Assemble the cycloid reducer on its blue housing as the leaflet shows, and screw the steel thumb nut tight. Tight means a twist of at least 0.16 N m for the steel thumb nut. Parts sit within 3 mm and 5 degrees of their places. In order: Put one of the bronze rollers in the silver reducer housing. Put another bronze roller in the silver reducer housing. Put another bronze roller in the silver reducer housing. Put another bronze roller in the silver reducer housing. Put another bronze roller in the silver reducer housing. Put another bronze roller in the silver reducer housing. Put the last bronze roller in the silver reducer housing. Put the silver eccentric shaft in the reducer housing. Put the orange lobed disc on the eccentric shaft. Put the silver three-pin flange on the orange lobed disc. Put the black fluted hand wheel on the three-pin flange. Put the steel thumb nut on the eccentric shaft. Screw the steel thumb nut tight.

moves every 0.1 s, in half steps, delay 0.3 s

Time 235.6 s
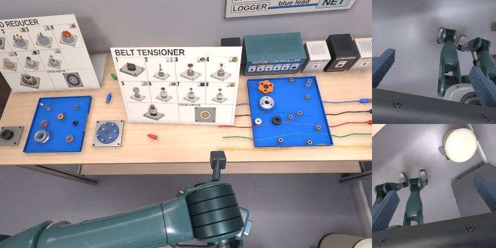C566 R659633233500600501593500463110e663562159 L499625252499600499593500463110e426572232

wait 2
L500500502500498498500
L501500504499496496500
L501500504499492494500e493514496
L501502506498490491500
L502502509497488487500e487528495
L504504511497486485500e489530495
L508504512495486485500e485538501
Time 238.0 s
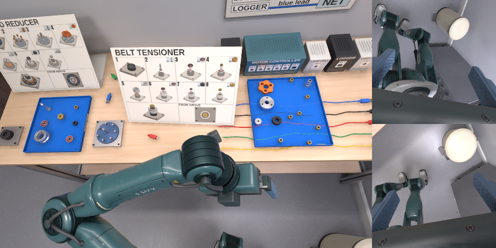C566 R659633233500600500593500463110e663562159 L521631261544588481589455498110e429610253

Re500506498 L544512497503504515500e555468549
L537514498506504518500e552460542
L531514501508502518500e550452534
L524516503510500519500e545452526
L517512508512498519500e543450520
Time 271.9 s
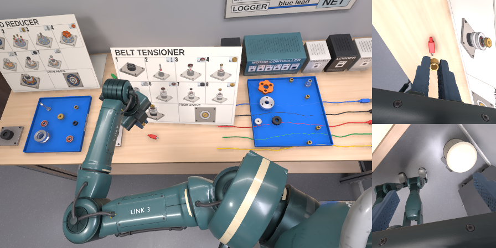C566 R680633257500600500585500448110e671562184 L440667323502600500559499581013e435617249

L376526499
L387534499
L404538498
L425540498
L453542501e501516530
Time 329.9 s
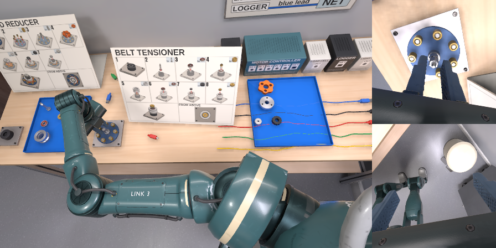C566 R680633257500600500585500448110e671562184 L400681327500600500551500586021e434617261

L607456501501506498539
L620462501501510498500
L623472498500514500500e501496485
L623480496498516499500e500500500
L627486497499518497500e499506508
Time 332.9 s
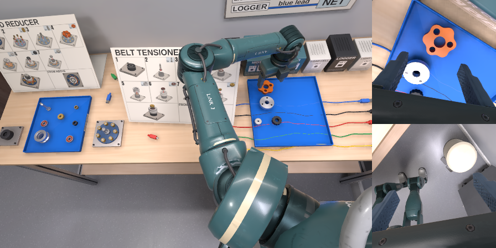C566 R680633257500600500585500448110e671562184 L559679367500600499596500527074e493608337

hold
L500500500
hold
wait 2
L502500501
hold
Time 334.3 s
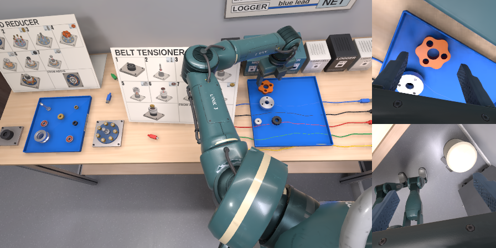C566 R680633257500600500585500448110e671562184 L559684370501600500596500527074e495610337

L500512500500500500483
L500506500
hold
hold
L500498500e500492500
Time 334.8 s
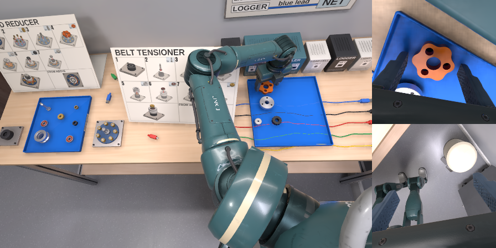C566 R680633257500600500585500448110e671562184 L559692370500600500596500527066e496613337

L499484497
L499468496500500500494
L492454479
L485446457500496500500
L476436438500488500500
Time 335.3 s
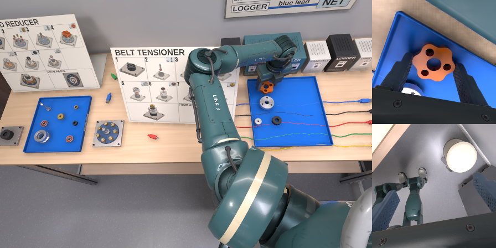C566 R680633257500600500585500448110e671562184 L559690370500600499596500527061e495611337

L467430422498480499500
L455428412497472501500
L448432407497462501500
L435442409497454501500
L421452415497448501500
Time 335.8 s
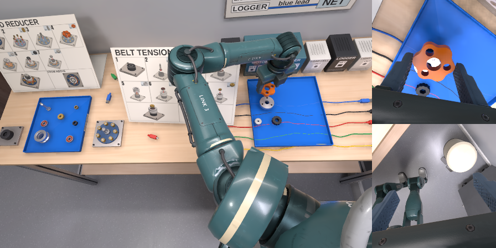C566 R680633257500600500585500448110e671562184 L553673354501600500593499538061e480604333

L406466427498446499500
L393478440498444499500
L386490456499444502500
L376498468499444502500
L374500480497446501500e422534367
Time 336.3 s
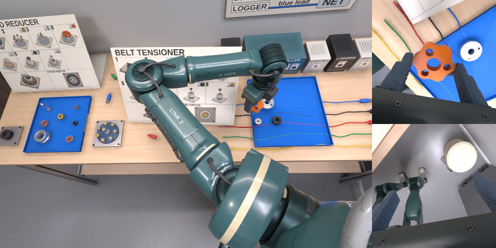C566 R680633257500600500585500448110e671562184 L532660332501600500567499574061e455603315

L374500486497446501500
L376500493499446502500
L370500497499444502500
L371500502499444502500e484524394
L372502504499446502500
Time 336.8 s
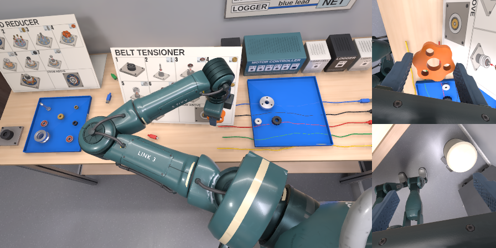C566 R679633257500600501585500448110e671562184 L499659325501600500521500598061e436611280

L372504504500446500500
L372506504500446500500
L372508506499444502500e500482456
L372510506499444502500e500480468
L374516505501446503500e502496482
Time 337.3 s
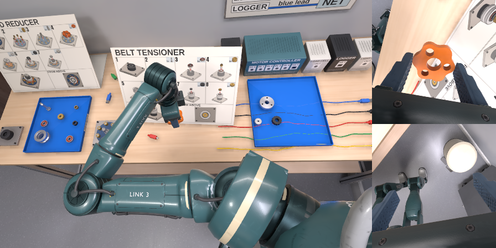C566 R680633257500600500585500448110e671562184 L468659326501600500475501597061e434614260

L375520503501448503500e501500490
L377528502500454500500e500500500
L379532502499460502500e499508515
L390536502501470503500
L403536500501480503500
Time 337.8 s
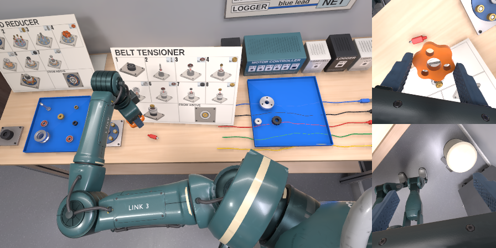C566 R680633257500600501585500448110e671562184 L434663327501600500431501572061e434612252

L420534499501488503500
L439532501499494502500
L460528501
L477522501
L491512501e501510504
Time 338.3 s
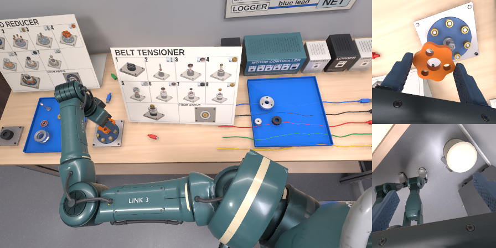C566 R680633257500600501585500448110e671562184 L405673326501600500414500551061e434614258

hold
hold
hold
L500510500
L500520500
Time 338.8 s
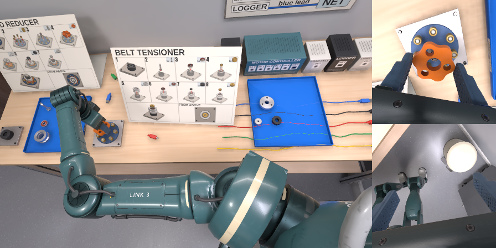C566 R680633257500600500585500448110e671563184 L400677326500600500414500551061e434615260

L500528500
L500530500
L502524501
L504516501
L502512501
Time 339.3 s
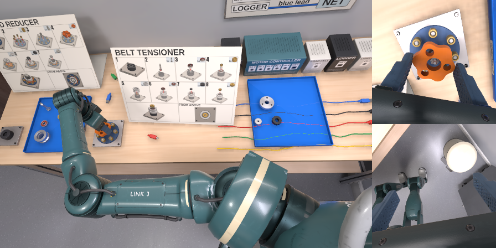C566 R680633257500600500585500448110e671563184 L400682326500600500414500551061e434616261

L500508500
L500508500
L500506500
L500506500
L500508500
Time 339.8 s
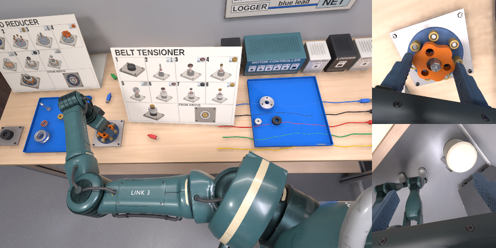C566 R680633257500600500585500448110e671563184 L400685326500600500414500551061e434617261

hold
hold
hold
L500500500500500500510
L500500500500500500509
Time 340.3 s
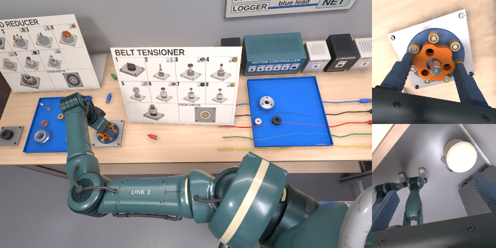C566 R680633257500600500585500448110e671563184 L400687326500600500414500551061e434618261

hold
hold
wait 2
L500482500e502502494
L502462501
L508454501
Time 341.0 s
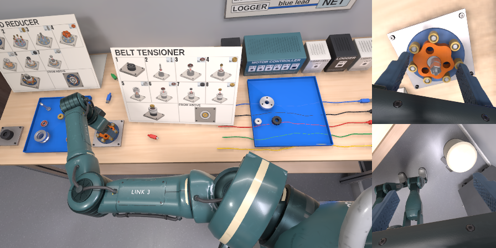C566 R680633257500600500585500448110e671563184 L400687326500600500414500551070e434618261

L520454498
L549454497500502500500
L581456497500504500496e501494465
L604458498500508500500e502496469
L618458499501514498500e502494475
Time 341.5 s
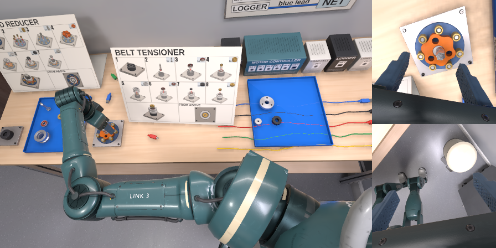C566 R679633257500600500585500448110e671562184 L406676326500600500414500552070e434614257

L625466499499520497500e501494484
L627472497498522499500e500498494
L629478498500524500500e499498508
L631484499499526497500e498500520
L633490499499526497500e496496537
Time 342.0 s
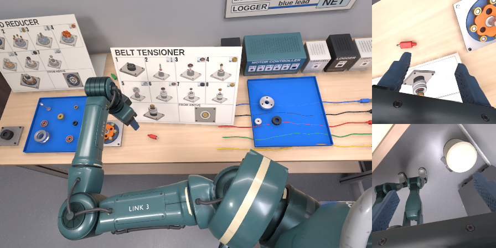C566 R680633257500600500585500448110e671562184 L437665326499600500422499563066e434613251

L630494501499524497500e495496547
L630496501499526497500e497498562
L633500499501526498500e503496581
L631502499501524498500e509490595
L633500497499526497500e518486613
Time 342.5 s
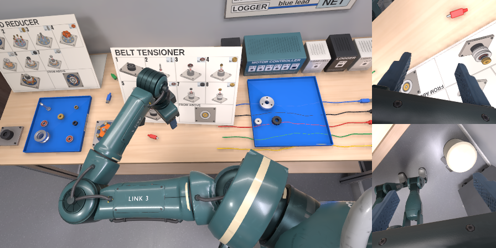C566 R680633257500600500585500448110e671562184 L469662325499600500438500578066e434612258

L633500497499526497500
L631498499501526498500
L631498499501526498500
L630496501501524498500
L622502513498524499500
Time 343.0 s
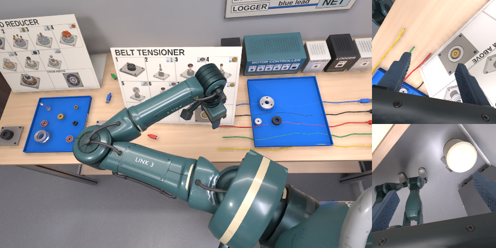C566 R680633257500600500585500448110e671562184 L504662325500600500458500591066e437609286

L618512530499524497500e604478606
L605530553501522498500e598488585
L588546571501520498500e593500564
L572556574501516498500
L560556574503512499500
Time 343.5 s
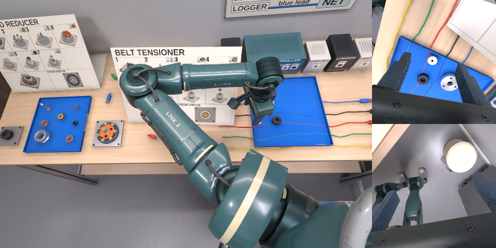C566 R680633257500600500585500448110e671562184 L538664329500600499480501598066e461603320

L545550561503508499500
L534544551
L522534537
L511524523
L504514512
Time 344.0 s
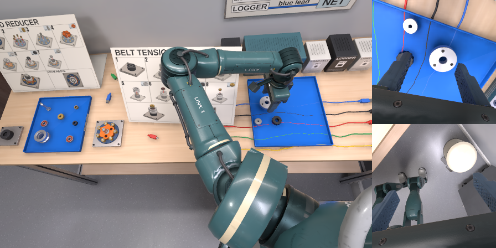C566 R680633257500600500585500448110e671563184 L555679348500600499492501600066e484606334

hold
hold
hold
hold
L498514499
L498530499
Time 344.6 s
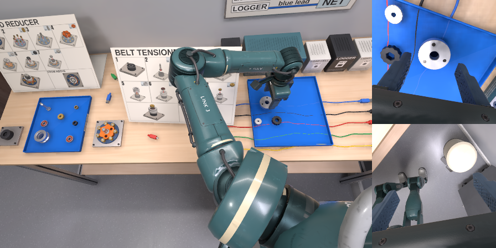C566 R680633257500600500585500448110e671563184 L557682351500600500492500600066e486608335

L500534500
L500530500
L500520500
L500512500500500500483
hold
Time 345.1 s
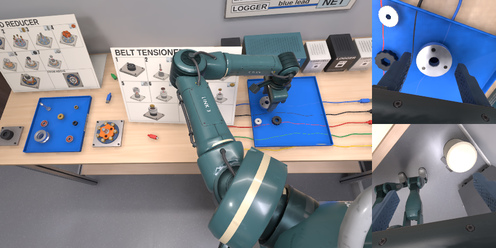C566 R680633257500600500585500448110e671563184 L557689351500600500492500600066e487611335

hold
hold
L500496500
L497484495500502500494
L492466487
L478446465500502500500
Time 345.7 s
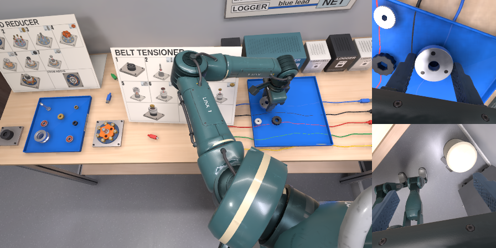C566 R680633257500600500585500448110e671563184 L557690351500600500492500600053e488611335

L461430445498504499500
Re502500501 L444426433498508499500e428468468
L428424426500514500500
L412434429499518502500
L398448439497522501500
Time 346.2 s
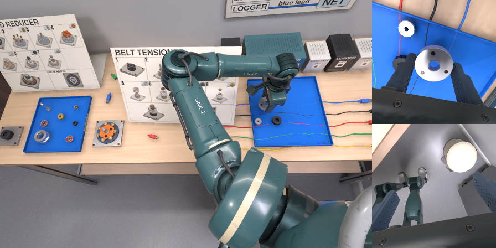C566 R680633257500600500585500448110e671563184 L552679344500600500494500600053e480607332

L382468455497524501500
L373484471499524502500
L370496485499524502500
L368502492499524502500
L366502498499524502500e447526360
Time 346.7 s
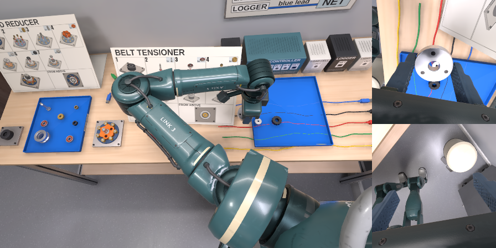C566 R680633257500600500585500448110e671563184 L524663326501600500514500599053e448606306

L363500501499524502500
L367498503499524502500
L367496503499526502500e491512400
L365494502499526502500e498510417
L365492502499524502500e501504433
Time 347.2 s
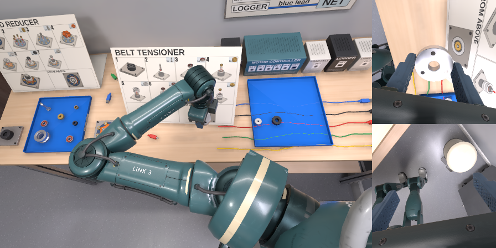C566 R680633257500600501585500448110e671563184 L492663325501600500533500594053e435611275

L362494503499524502500e502498448
L366500504502524501500e504498463
L367506503502524501500e502496480
L367512503499524502500e501498492
L367520503499522502500e499500508
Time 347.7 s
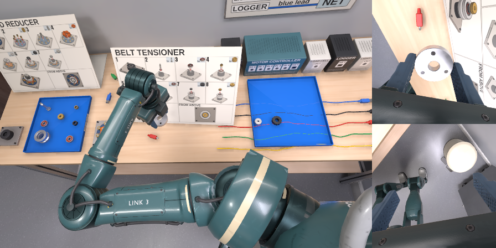C566 R680633257500600501585500448110e671563184 L455662326501600500554500584053e434613254

L370526504501518503500e498502518
L383534504501514503500
L398536502501510503500
L417536502
L438534503
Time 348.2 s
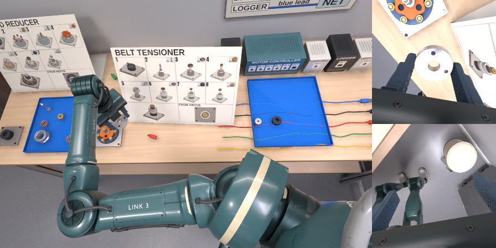C566 R680633257500600501585500448110e671562184 L420666326501600500570499571053e434613253

L465530503e499512521
L484526503e501514511
L495516503
hold
hold
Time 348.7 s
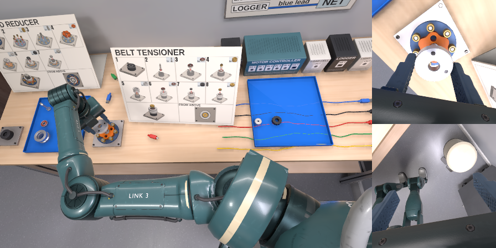C566 R679633257500600500585500448110e671562184 L400675326501600500574499568053e434614260

hold
L500508500
L500516500
L502516501
L502512501
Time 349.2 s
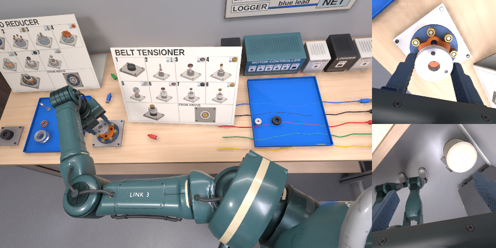C566 R680633257500600500585500448110e671563184 L400678326500600500573500568053e434615260

L500510500
L500510500
L500512500
L500512500
L500512500
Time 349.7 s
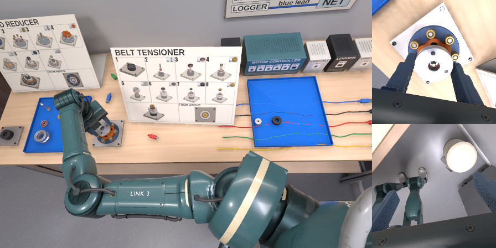C566 R680633257500600500585500448110e671563184 L400682326500600500573500568053e434616261

L500510500
L500508500
L500508500
L500510500
L500510500
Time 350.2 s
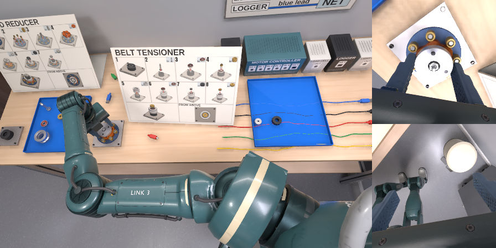C566 R680633257500600500585500448110e671563184 L400685326500600500573500568053e434617261

L500506500
L500502500
hold
hold
L500502500498500499510
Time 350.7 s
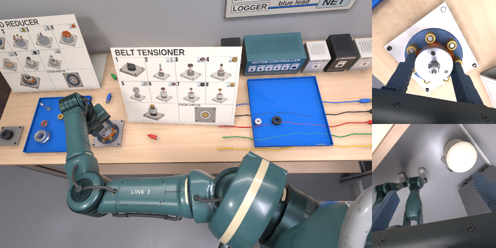C566 R680633257500600500585500448110e671563184 L400687326500600500573500568053e434617261

L500502500498500499509
L500500500500500500500
hold
L500490500
L500474500e499496496
L504460499e498492493
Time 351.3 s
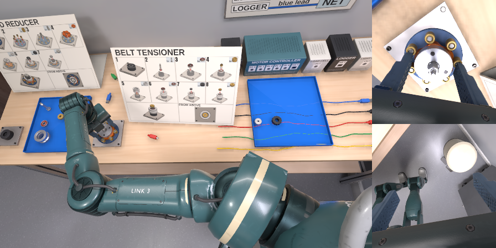C566 R680633257500600500585500448110e671563184 L400687327501600500573500568062e434617262

L511454499e500490487
L532454500
L561454501
L589456500500500500485
L609462500e501494471
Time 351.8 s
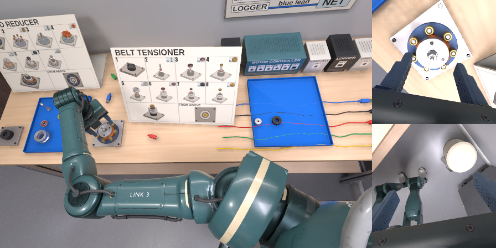C566 R680633257500600500585500448110e671562184 L402678327500600500573500568062e434616260

L622472500e502498475
L624484501499502497500e501504490
L626492499499502497500e500502500
L628498500e499502510
L626502499e498502520
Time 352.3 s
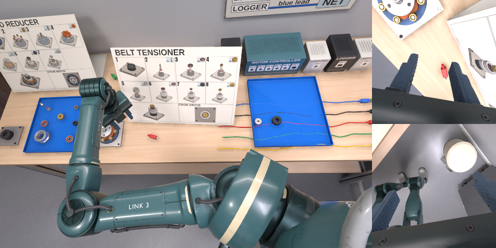C566 R680633257500600500585500448110e671563184 L429668326500600500574500568047e434613252

L630504501501502498500e498504537
L628502502e499500554
L628500502499502497500e499498567
L628496502499502497500e503496581
L628492502e509490595
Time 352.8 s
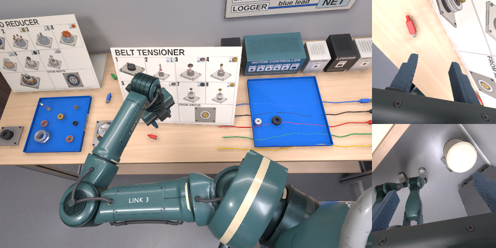C566 R680633257500600500585500448110e671563184 L463668326500600500575500567047e434613256

L628492502501502498500e519486609
L628490502e533484623
L625490503
L627496504498502499500
L624502507
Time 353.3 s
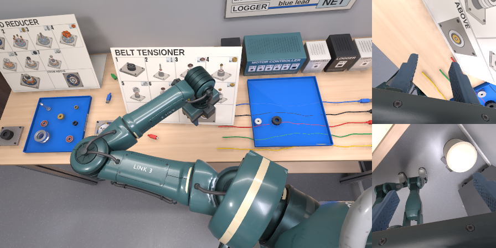C566 R680633257500600500585500448110e671563184 L501666327500600500576500565047e438610287

L623510509501502498500
L625520511
L624530513501502498500e614484594
L615538515e618492577
L600542516
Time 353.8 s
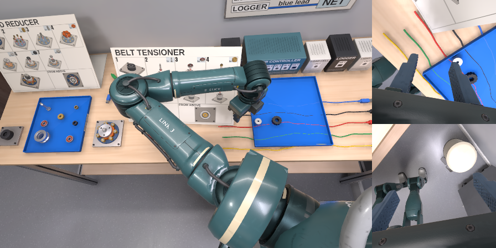C566 R680633257501600500585500448110e671563184 L531667328500600499577501564047e455604315

L582544514
L565540513
L547534511
L531528508
L515518505
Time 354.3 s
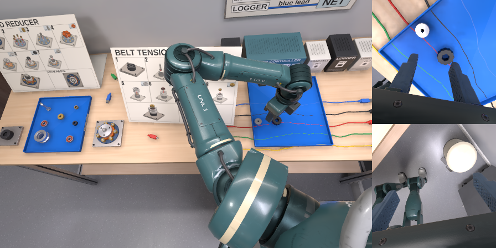C566 R680633257500600500585500448110e671563184 L558677331499600499577501564047e484604334

hold
hold
hold
hold
L500522500
L499542502
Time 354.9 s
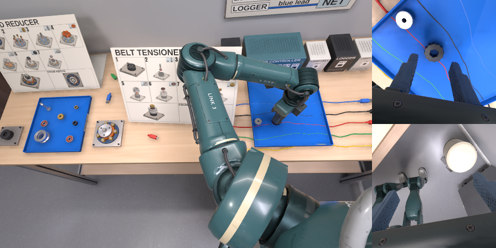C566 R680633257500600500585500448110e671563184 L564682333500600500577500564047e492607337

L499546502
L500538500
L500528500
L500516500500500500483
hold
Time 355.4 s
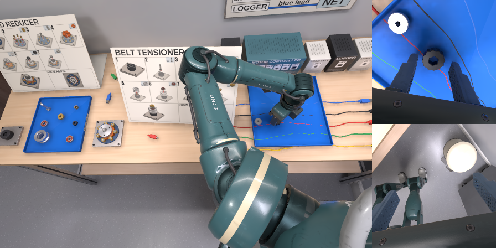C566 R680633257500600500585500448110e671563184 L564690333500600499577500564047e493610337

hold
hold
L498496499500500500493
L494484498
L486466498
